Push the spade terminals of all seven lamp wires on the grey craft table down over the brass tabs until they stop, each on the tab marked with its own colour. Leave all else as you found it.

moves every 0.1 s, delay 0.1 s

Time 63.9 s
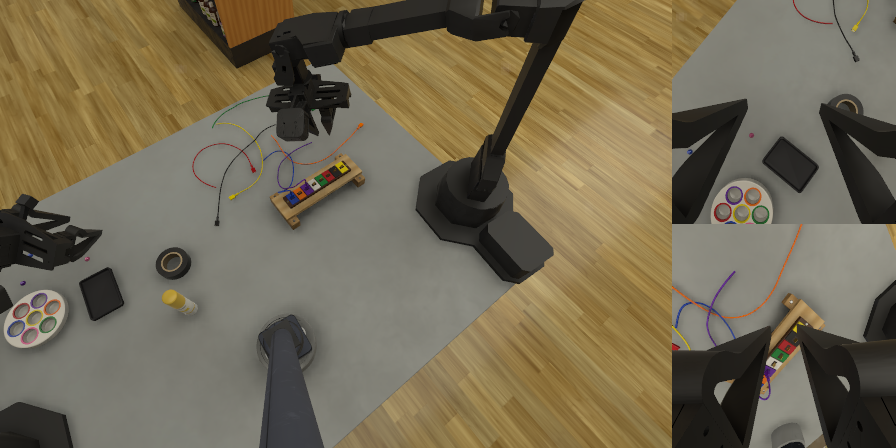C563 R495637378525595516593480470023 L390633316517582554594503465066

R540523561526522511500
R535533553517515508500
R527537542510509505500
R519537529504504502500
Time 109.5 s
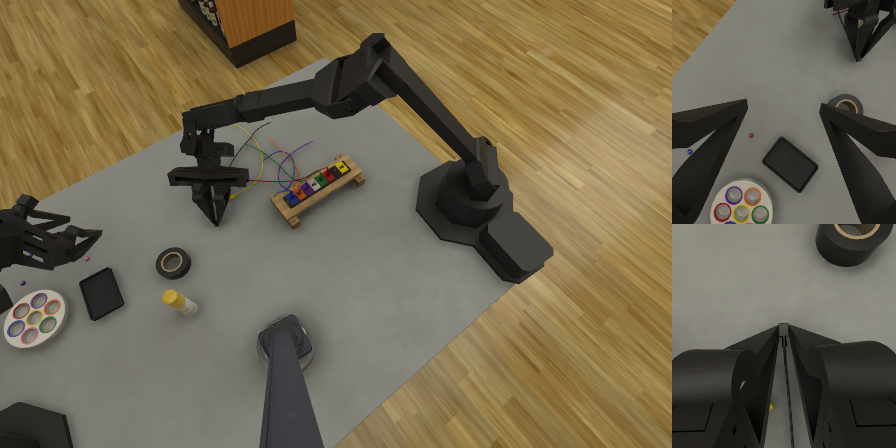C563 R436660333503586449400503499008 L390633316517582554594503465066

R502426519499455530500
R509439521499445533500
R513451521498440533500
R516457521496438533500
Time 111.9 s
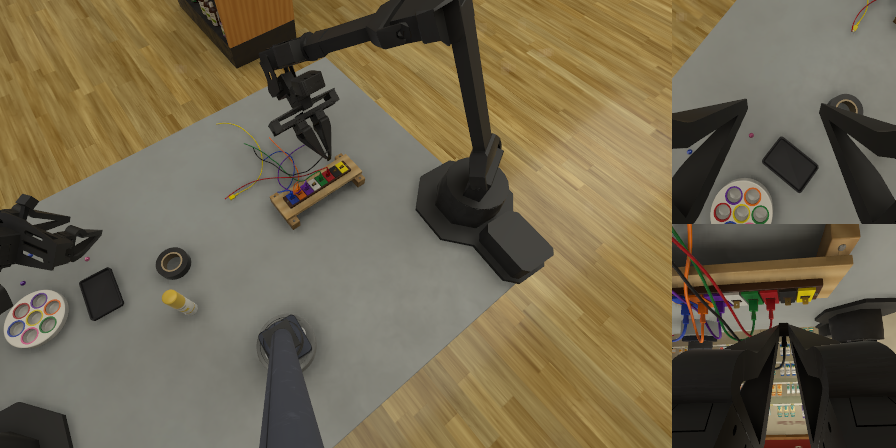C563 R497644362556558440577490563008 L390633316517582554594503465066

R502496497
hold
R499493498500499503500
R500496497499498504500
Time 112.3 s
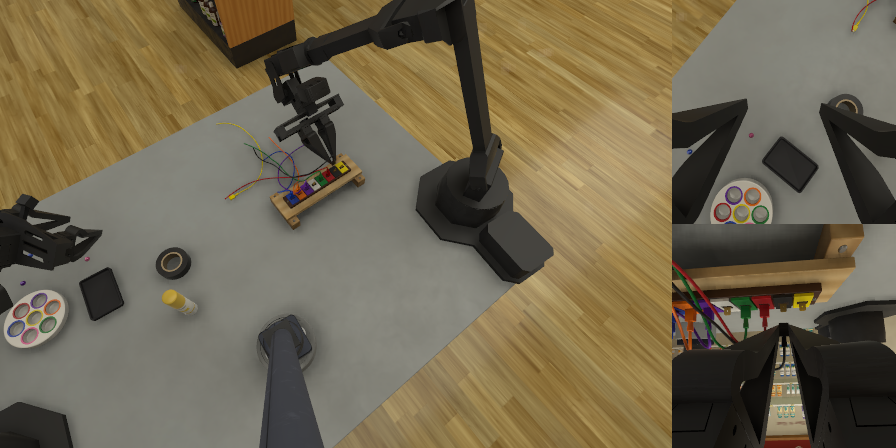C563 R499646361556558440577490563008 L390633316517582554594503465066

R502500496
R502504496499498503500
R502505496499498502500
R501504497
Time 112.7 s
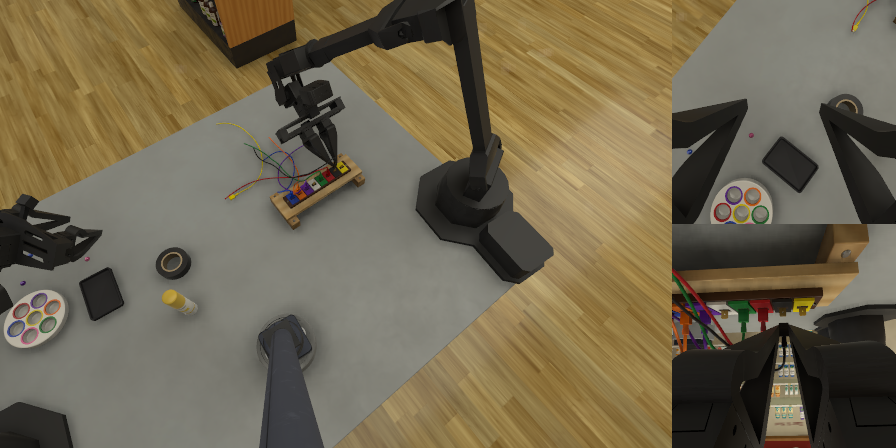C563 R500647360556558440577492564008 L390633316517582554594503465066

R500502498499499500500
hold
hold
hold
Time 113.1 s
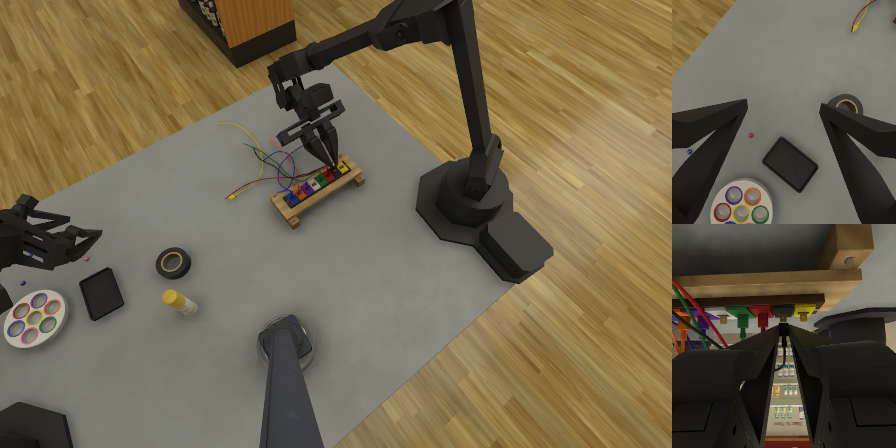C563 R500648360556558440577492564008 L390633316517582554594503465066

R497499500500499502500
R495501502501499502500
R495506503502498502500
R496510505503498502500
R496506504
R495502503502499503500
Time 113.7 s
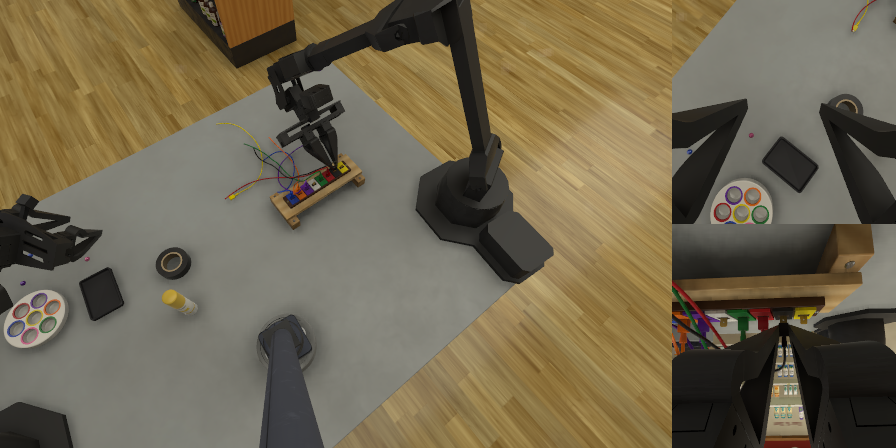C563 R500649360556557441576492564009 L390633316517582554594503465066

R495501502
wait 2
R496497501501500502510
R497494500501500503506
R498490499506500507500
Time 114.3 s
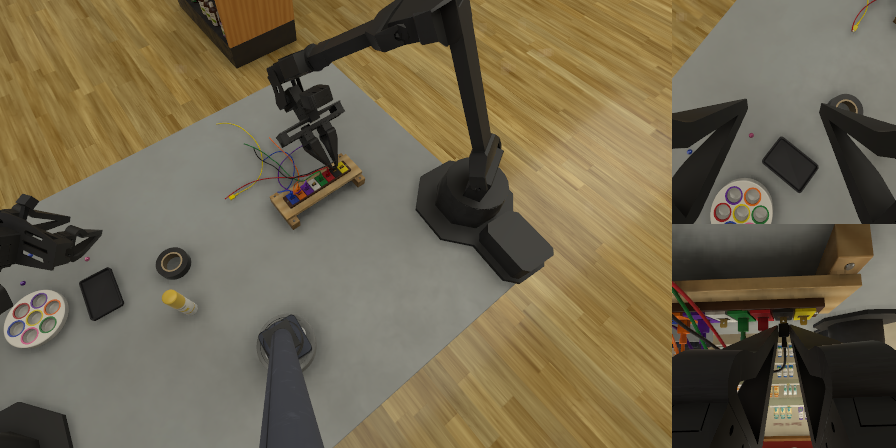C563 R500649360556558441576492564015 L390633316517582554594503465066

R500487498512500511500
R500485497517500515500
R500486496519500517500
R499489496520499517500
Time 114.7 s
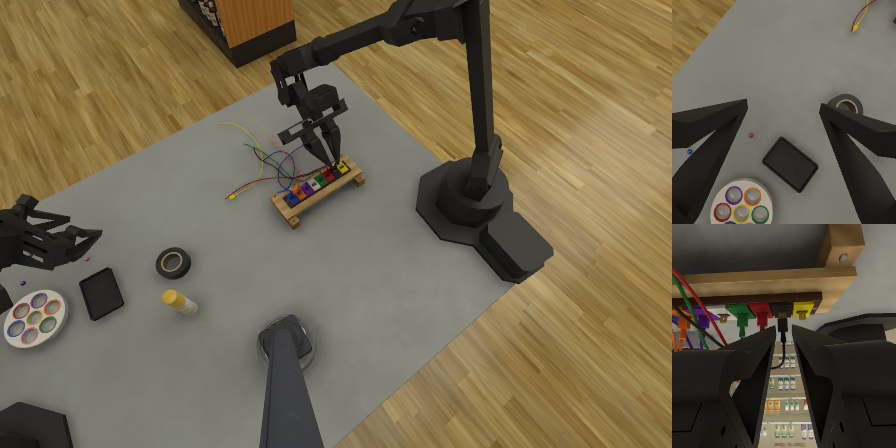C563 R500648360549571449577492563014 L390633316517582554594503465066

R499490497519499517500
R499491497514499513500
R500491498
R500492499504500504500
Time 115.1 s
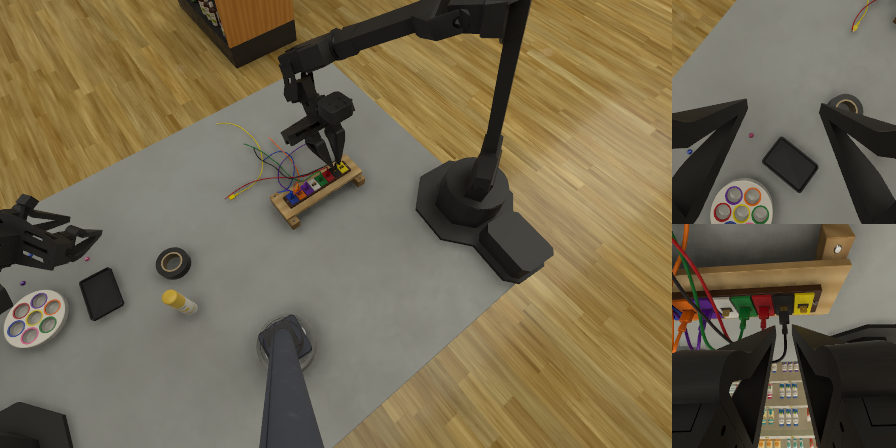C563 R500646359539584462578492563014 L390633316517582554594503465066

hold
hold
hold
R496494499501500502493
R495496499
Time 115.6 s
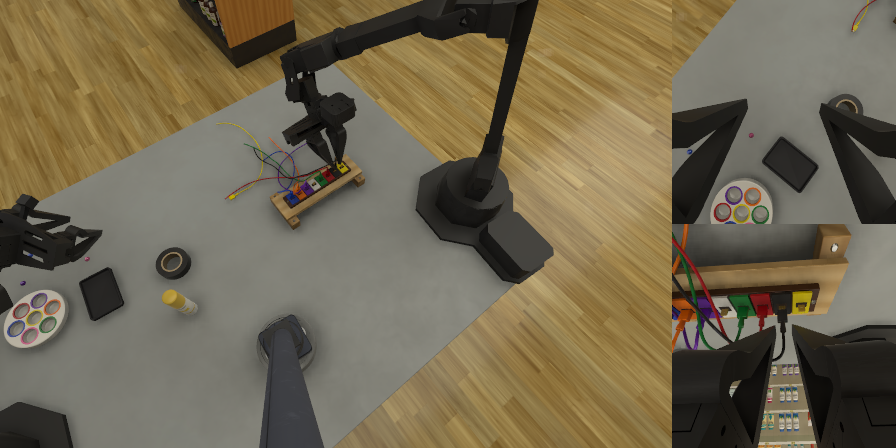C563 R500646359539584462578491562013 L390633316517582554594503465066

R497498498500500501500
R499501498
hold
R499501498500499500500
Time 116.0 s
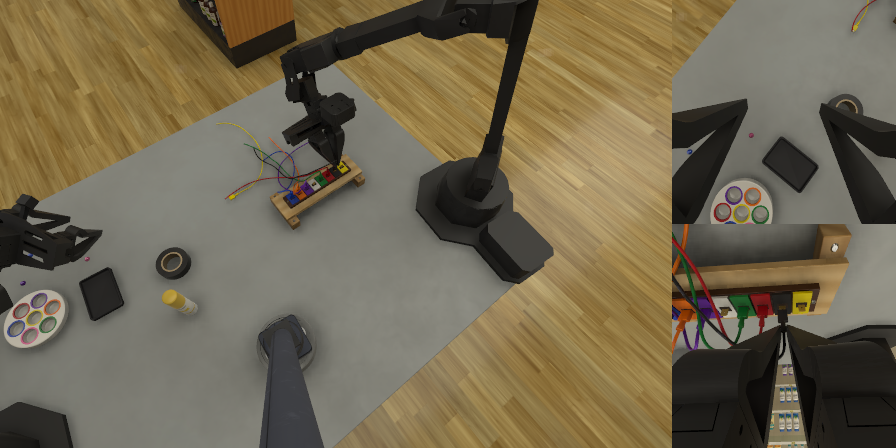C563 R500646359539584462578491562005 L390633316517582554594503465066

hold
hold
hold
hold
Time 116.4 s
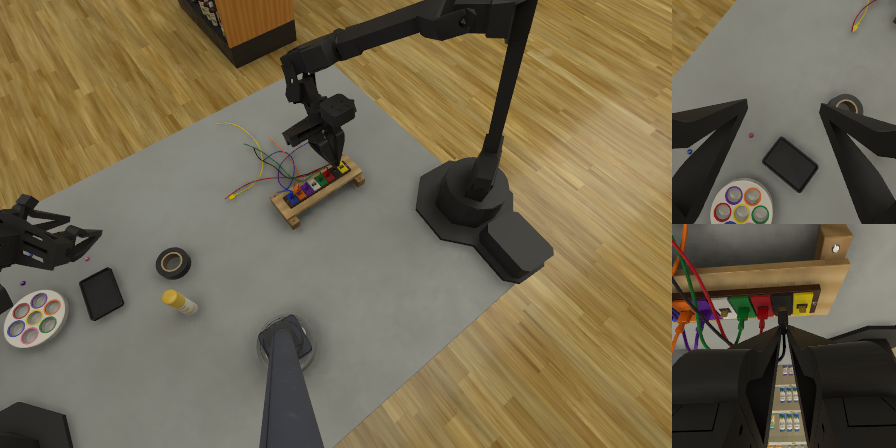C563 R500647359539584462578491562005 L390633316517582554594503465066

R501507504502499500500
R503514509503499499500
R505520511504499498500
R508524510504499497500
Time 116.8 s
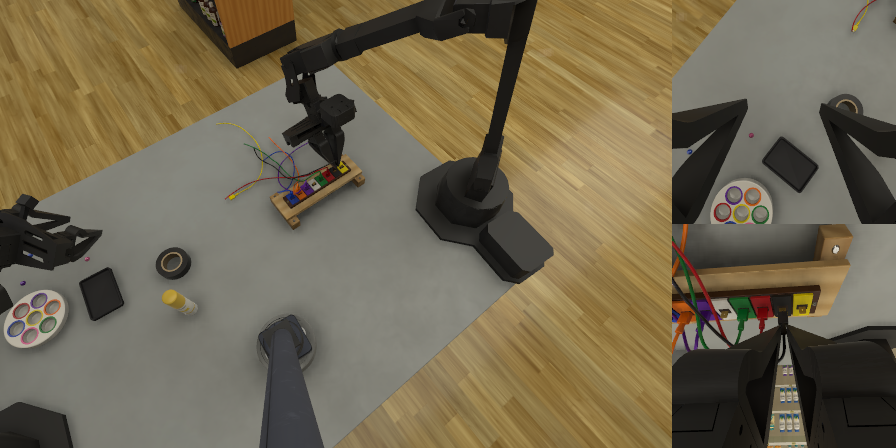C563 R500647360539584463578491562005 L390633316517582554594503465066

R510523507503498496500
R511523504502498495500
R497495500500500502500
hold
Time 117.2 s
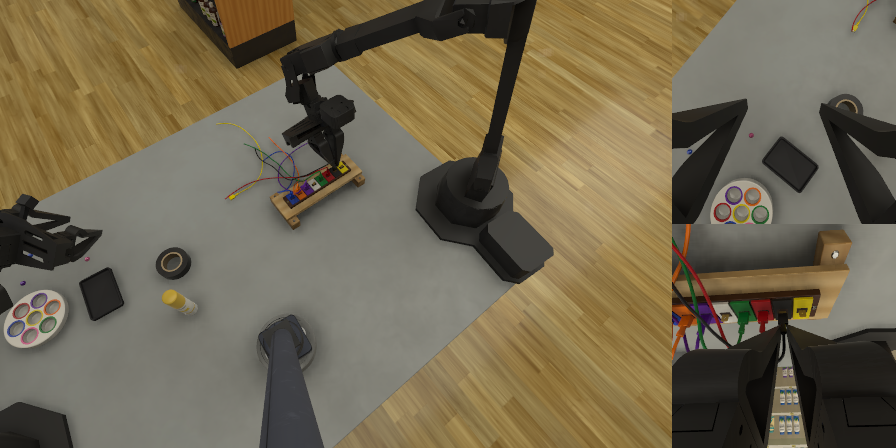C563 R500648360539585463578492562005 L390633316517582554594503465066

hold
hold
R497496501
hold
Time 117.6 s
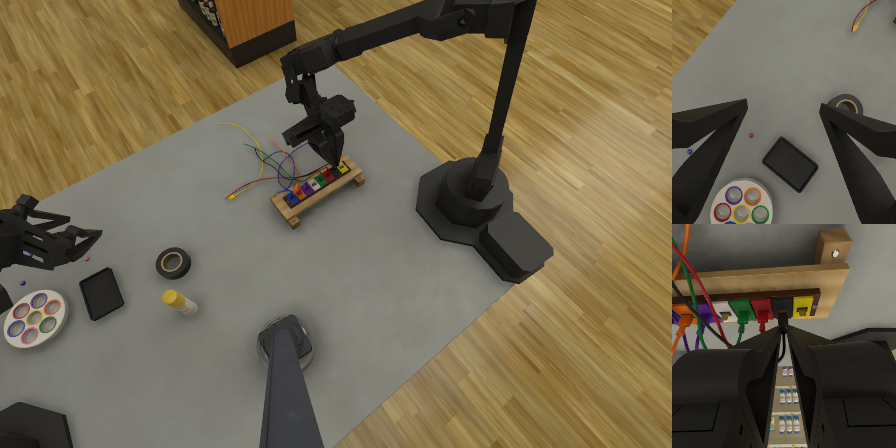C563 R500647359539584463578492562005 L390633316517582554594503465066

R499499500501499501500
R504506497501498498500
R507514497501497496500
R510523501502497495500
R511527504503497494500
R511528504
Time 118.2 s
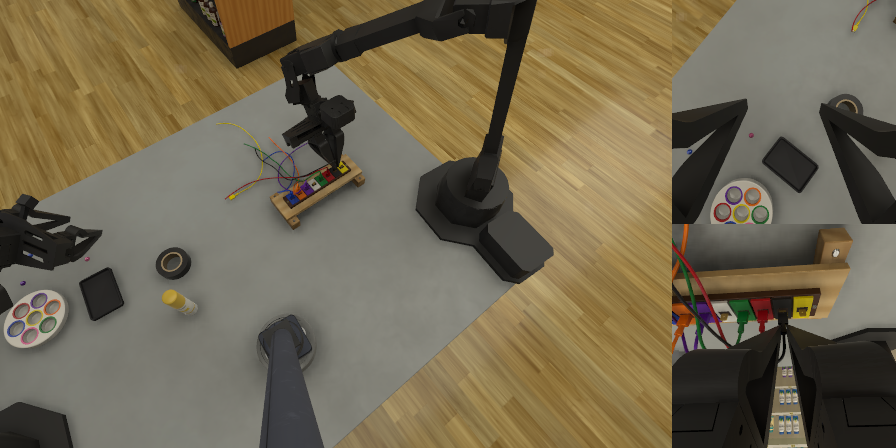C563 R500648359539585464578491563005 L390633316517582554594503465066

hold
R497495500500500502500
hold
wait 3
R498496501501500502495
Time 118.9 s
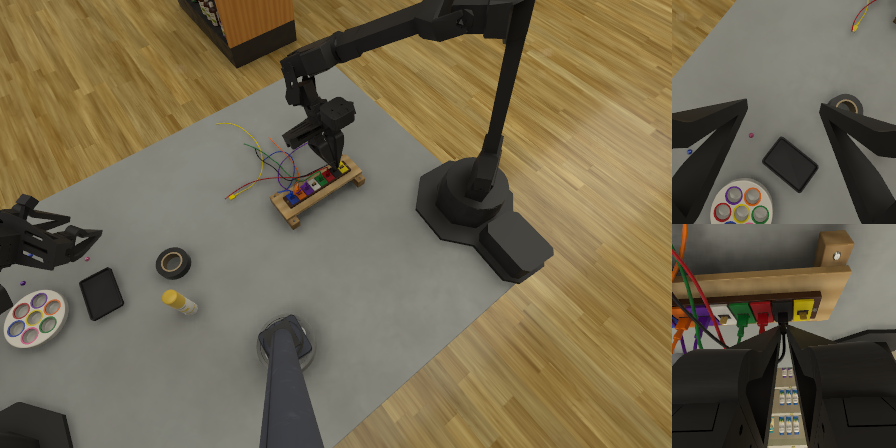C563 R500648359539585464578491562005 L390633316517582554594503465066

hold
R497495501
R497494501
R496492500
R496490500500500503500
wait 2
R496489500500500503520
hold
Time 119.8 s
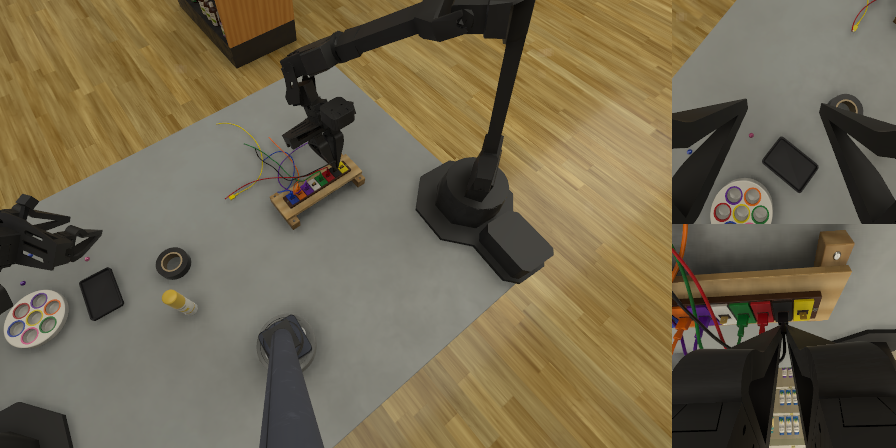C563 R500648359539585464578491562003 L390633316517582554594503465066

R495490500
hold
R493489502501501504500
R489480507502502505500
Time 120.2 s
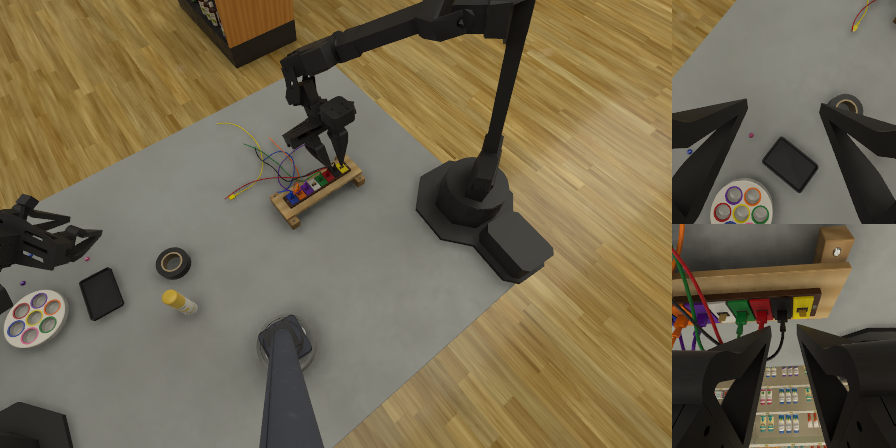C563 R500648359540584463578491563023 L390633316517582554594503465066

R484470513504505505500
R480463516509520502500
R480463516514536498500
R483470512517552493500
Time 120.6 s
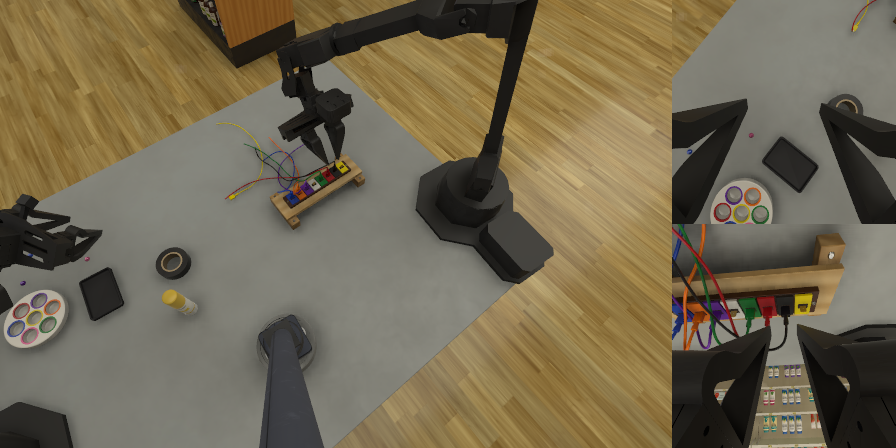C563 R497643362536586463584488553023 L390633316517582554594503465066

R486478507518560491500
R487483503518565489500
R486486501516567489500
R486488499513568488500
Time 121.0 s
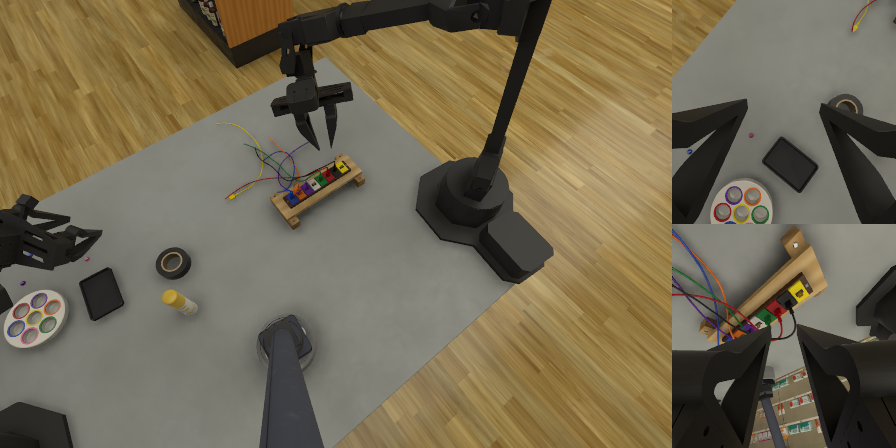C563 R493638364524589462594469487023 L390633316517582554594503465066

R485490498511568488500
R483490495508567487500
R481491492506567487500
R478492490504566487500
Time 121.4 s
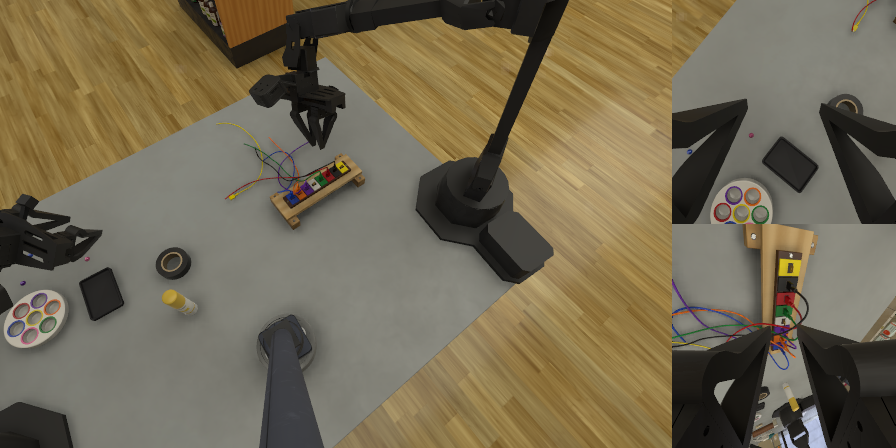C563 R489637363512591461560462430023 L390633316517582554594503465066

R476493489502566487500
R474496487499566487500
R473499487497566486500
R471501488495566486500
